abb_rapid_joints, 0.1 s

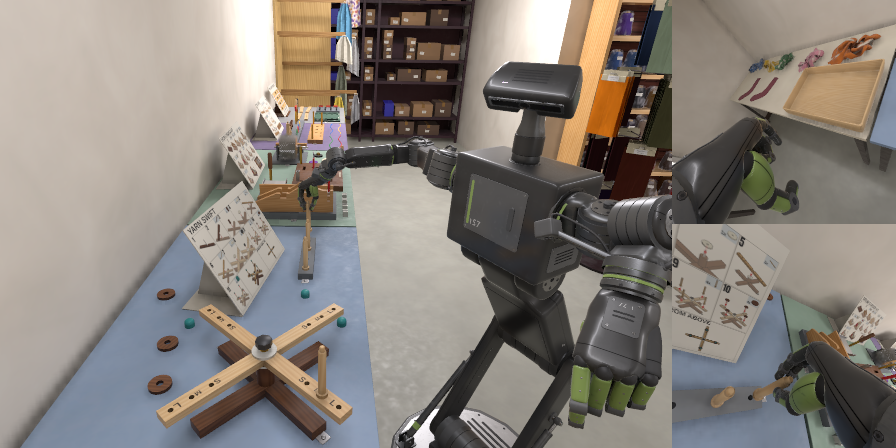R joints 104 122 -106 99 -124 59 -133, 227 -708 165, 1 0 -100, 49 -87 0, 8, tips 15 36 124, 24 60 125, 6 59 125, -10 41 57, -21 41 52. L joints 75 78 -43 110 68 -99 48, 440 436 374, 0 0 -100, -90 -43 0, 38, tips 15 -11 114, 15 -83 115, 6 -43 74, -10 -40 66, -21 -39 59. Torso joints 461. Base. Camera 880 615 772, -46 -79 -42, -87 50 1
T_ROB_R: MoveAbsJ [103.5,121.6,-105.9,99.2,-123.8,59.1,-132.7], vmax, fine, tool0;
T_ROB_R: g_MoveTo 8.0;
T_ROB_R: Set_thumb [15.5,36.5,123.7];
T_ROB_R: Set_index [23.8,60.0,125.1];
T_ROB_R: Set_middle [6.0,59.0,124.7];
T_ROB_R: Set_ring [-9.7,41.3,56.7];
T_ROB_R: Set_little [-21.4,40.8,51.6];
T_ROB_L: MoveAbsJ [75.4,77.8,-43.0,110.0,67.6,-98.9,47.9], vmax, fine, tool0;
T_ROB_L: g_MoveTo 37.5;
T_ROB_L: Set_thumb [15.0,-10.7,113.9];
T_ROB_L: Set_index [14.9,-83.1,115.0];
T_ROB_L: Set_middle [6.1,-43.4,73.9];
T_ROB_L: Set_ring [-9.9,-40.4,66.0];
T_ROB_L: Set_little [-21.2,-39.3,59.5];
Set_torso [460.7];
Set_base [0.0,0.0,0.0];

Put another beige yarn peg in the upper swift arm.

T_ROB_R: MoveAbsJ [102.9,121.2,-95.6,100.6,-119.9,68.2,-136.8], vmax, fine, tool0;
T_ROB_R: g_MoveTo 0.0;
T_ROB_R: Set_thumb [16.4,45.5,120.7];
T_ROB_R: Set_index [22.7,54.3,123.3];
T_ROB_R: Set_middle [6.1,55.2,122.8];
T_ROB_R: Set_ring [-10.7,42.3,55.8];
T_ROB_R: Set_little [-21.4,41.8,50.7];
T_ROB_L: MoveAbsJ [75.2,77.9,-43.1,110.1,67.6,-98.7,48.0], vmax, fine, tool0;
T_ROB_L: g_MoveTo 38.1;
T_ROB_L: Set_thumb [14.7,-10.9,113.9];
T_ROB_L: Set_index [14.9,-83.0,115.5];
T_ROB_L: Set_middle [6.1,-43.3,73.3];
T_ROB_L: Set_ring [-9.9,-39.6,66.2];
T_ROB_L: Set_little [-21.0,-39.4,59.5];
Set_torso [461.7];
Set_base [0.0,0.1,0.0];
